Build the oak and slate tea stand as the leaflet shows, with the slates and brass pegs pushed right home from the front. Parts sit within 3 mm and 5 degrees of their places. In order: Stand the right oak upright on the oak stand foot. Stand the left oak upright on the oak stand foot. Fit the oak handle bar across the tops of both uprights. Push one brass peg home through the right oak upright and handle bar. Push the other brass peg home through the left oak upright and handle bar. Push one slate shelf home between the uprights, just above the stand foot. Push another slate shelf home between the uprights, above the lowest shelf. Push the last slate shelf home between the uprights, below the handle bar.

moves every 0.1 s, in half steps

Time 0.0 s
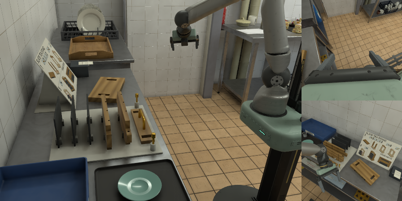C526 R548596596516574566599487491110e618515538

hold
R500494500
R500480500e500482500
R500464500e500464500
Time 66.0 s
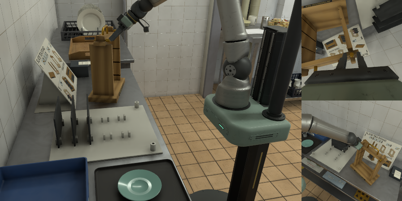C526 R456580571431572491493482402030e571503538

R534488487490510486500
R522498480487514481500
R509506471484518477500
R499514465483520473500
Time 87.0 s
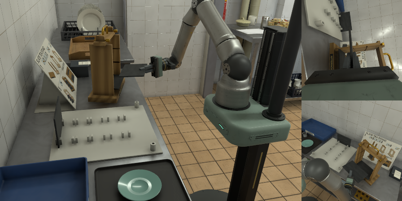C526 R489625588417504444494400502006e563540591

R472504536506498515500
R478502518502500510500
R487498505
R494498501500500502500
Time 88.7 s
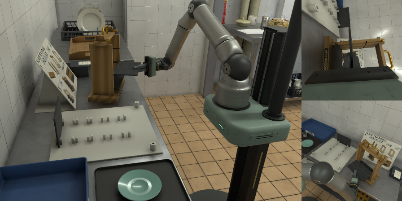C526 R480626592418501443499400500006e559546594

R445498504
R435500502
R433498503
R436498502
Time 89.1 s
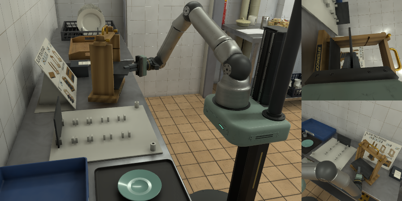C526 R466626592418501443499400500006e553550593

R447498503
R464498503
R478498502
R486498502
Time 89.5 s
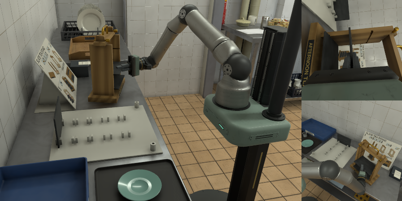C526 R457626593418501443499400500006e549554593

R492498500
hold
hold
hold
R500498500500500500518
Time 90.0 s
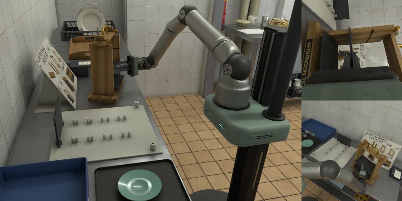C526 R456626593418501443499400500006e548554593

hold
hold
hold
hold
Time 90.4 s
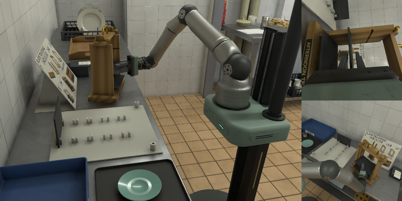C526 R456625593418501443499400500024e548554593

hold
R505500505
R515500509
R527500518
R536500522501500498500
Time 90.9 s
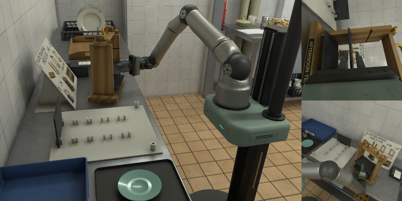C526 R459625595418500443499400500024e550553593

R544498511502500491500
R546496494504502484508
R537494466507502478500
R524490440509500471500
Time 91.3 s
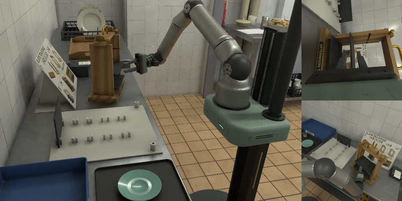C526 R469625594417511445488401497032e554544590

R510486417510498466500
R500484405510496465500
R489484402510496465500
R481482402510496465500
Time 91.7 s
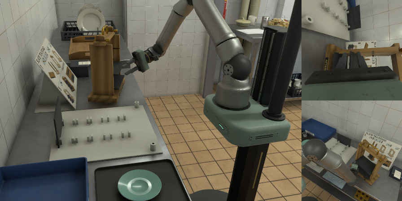C526 R469621574425536445463408490032e553527573

R473480402511496464500
R466478406512496466500
R458478408510496466500
R452480411510496466500
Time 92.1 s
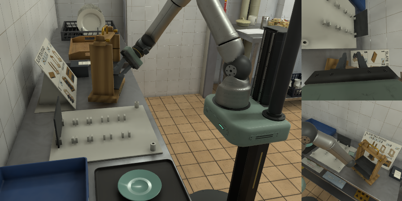C526 R463618556437556447443419482032e551516554

R449480414511498468500
R446482417511500468500
R442484420511500468500
R438486421511500468500
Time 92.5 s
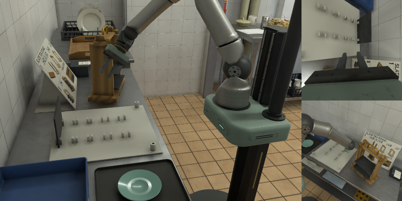C526 R450613535456576452424440475032e545515540

R437488421511502470500
R435492424511502472500
R433496424511504472500
R431500425511506472500
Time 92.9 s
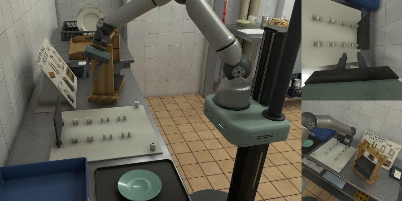C526 R437611520472586458414458471032e532522527

R433508424512506474500
R435514424512506476500
R439522423515508478500
R443528424516508481500
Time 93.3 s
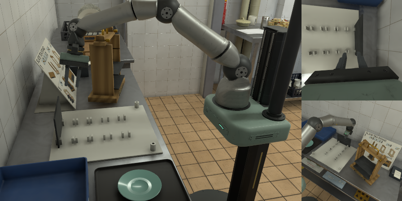C526 R421614501490595469406481472032e516540514

R455532431513508484500
R467530442510508489500
R478520462507506494500
R488512478503502497500
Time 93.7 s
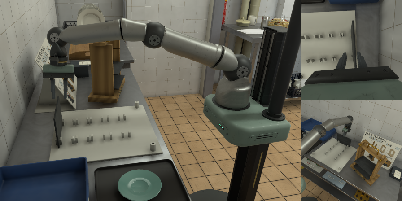C526 R414620489498597477403492476032e505561507

R496506491
R497502495500500500500
hold
hold
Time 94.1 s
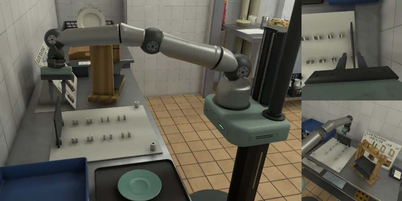C526 R413621487499598479403493477032e504565507

hold
hold
R500506500
R501512498
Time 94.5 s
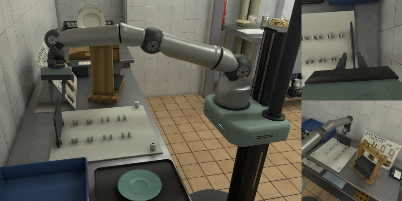C526 R413622487498598478403493477032e504565507

R500524494
R500534492
R500546492
R499546490
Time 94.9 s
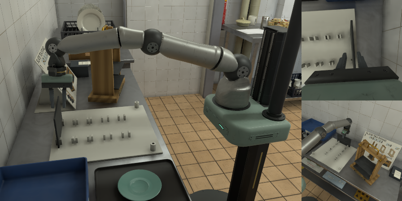C526 R413629486498598478403493477032e504566505

R499540490
R499532494
R499520496
R500510498
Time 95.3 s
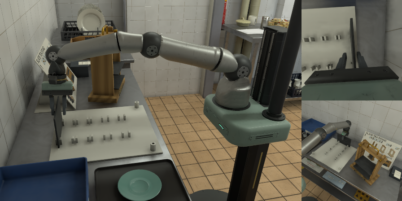C526 R413636484498598478403493477032e503568504

hold
hold
R500500500500502500468
hold
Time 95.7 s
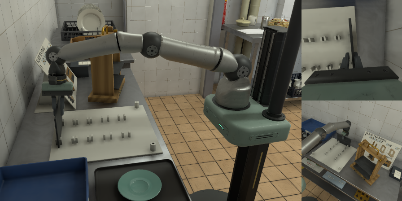C526 R413636484498598478403493477006e504568504

hold
hold
hold
hold
R500496502
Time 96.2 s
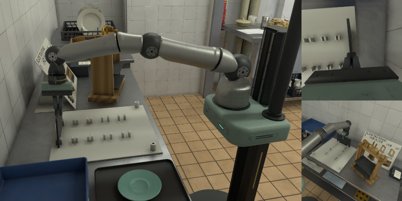C526 R413636484499598479403494477006e503569504

R500490502
R502476501
R502460501
R505446503
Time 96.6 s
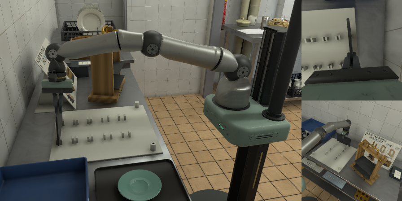C526 R413632484498598478403493477006e504566504

R508444508
R519440518
R531436525499500502500
R544436536495502505500
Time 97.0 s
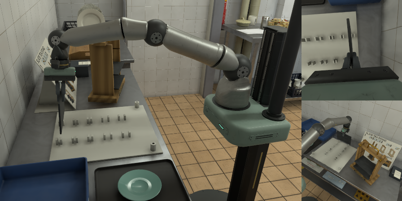C526 R417620488498598478403493478006e509554505

R557438545496502507500
R569442551496502509500
R574448549494502510500
R578454548493502512500
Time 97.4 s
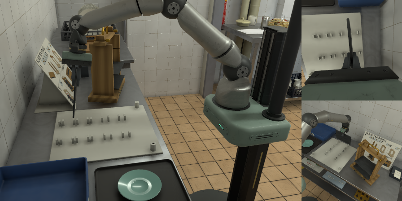C526 R431608498490596474403485480006e525529510

R579460550494504516500
R581464551492504518500
R582468553492504518500
R578476556491504521500
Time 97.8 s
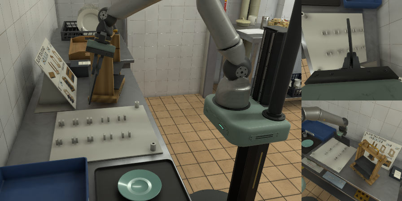C526 R449601509476592469406470484006e546512517

R579482558491504523500
R578486563492504525500
R575488566492504527500
R569492569493504529500
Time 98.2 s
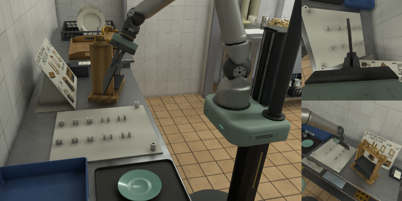C526 R464598520460585465412454489006e566503523

R566496574493506531500
R563500577493506531500
R560502580493506531500
R552504584494506533500
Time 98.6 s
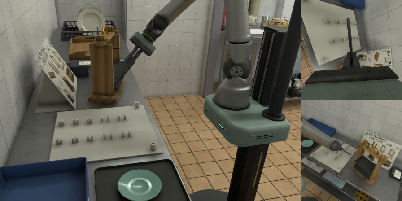C526 R480598539438569463427432496006e577500527

R547506587496506534500
R540510591496506534500
R536512592496508534500
R528512594499510535500
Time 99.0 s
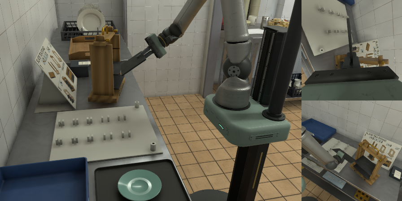C526 R488600556423552464444417502006e573502534

R522512594501510535500
R513514590501510535500
R505514585503510534500
R496512580505512534500
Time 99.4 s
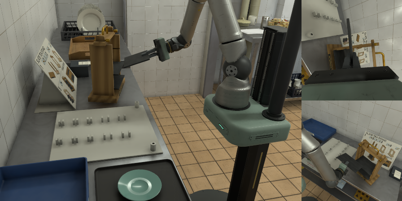C526 R492603576409530470467406505006e561510551

R488510573505512534500
R478510559506512531500
R470508545507512527500
R470502528505510519500
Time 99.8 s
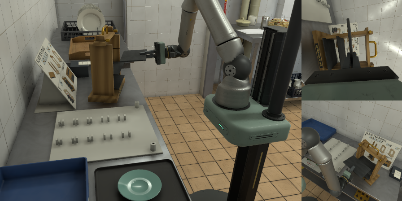C526 R488606592402506481493400502006e553521564

R471500518503506514500
R479500507502504508500
R486498502
hold
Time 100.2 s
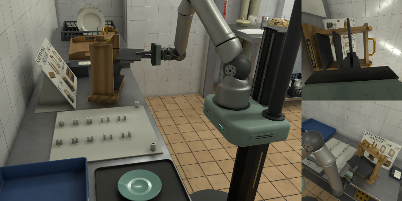C526 R483606595401501485499400500006e550524566

hold
R500498498500500502500
hold
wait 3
R498498500
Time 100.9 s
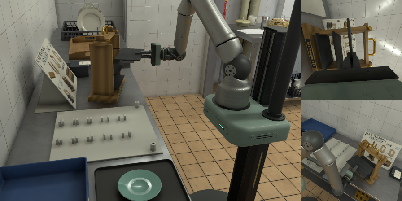C526 R483606595401501485499400500006e550524566

R496498501
R494498500
R488496501
R478496502
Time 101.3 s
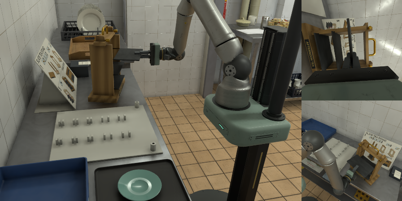C526 R482606595401501485499400500006e550524566

R466498503
R453498502
R443498502
R436498502
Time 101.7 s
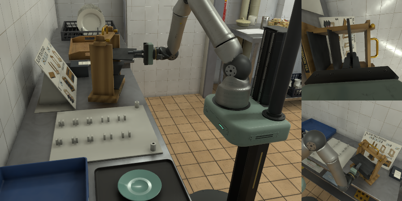C526 R471606595401501485499400500006e546525565

R437498504
R443498502
R451496502
R466496503
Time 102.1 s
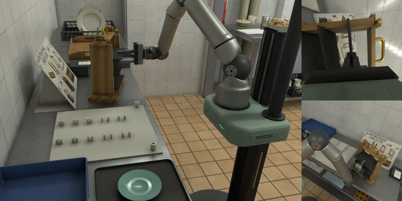C526 R459606596401501485499400500006e541528564

R478498502
R488498501
R494498501
hold
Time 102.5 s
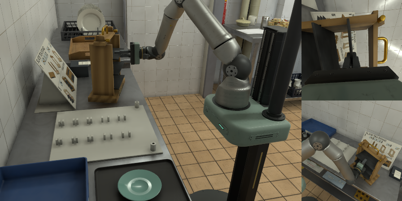C526 R455606596401501485499400500006e540529564

hold
R500498500500500500518
hold
hold
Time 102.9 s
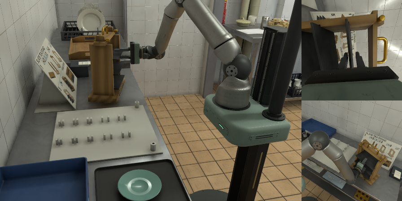C526 R455605596401501485499400500024e540529564

hold
hold
hold
R506502500
R513500501
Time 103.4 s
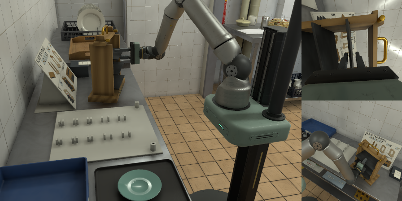C526 R456606596401501485499400500024e540529564

R526500504
R539500507500500500536
R556500508
R569498511
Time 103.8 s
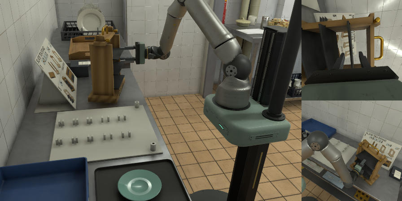C526 R464606597401501485499400500059e544527565

R580498513
R582500512
R573500510
R560500509
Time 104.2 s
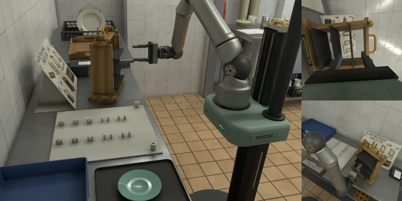C526 R481605600401501485499400500060e550525568

R541500506
R524500504
R511500501
hold
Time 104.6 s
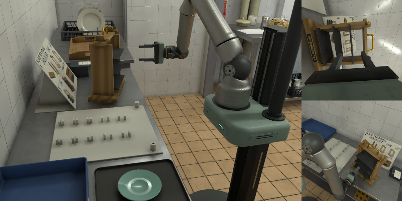C526 R487605601401501485499400500060e552524569

hold
hold
hold
hold
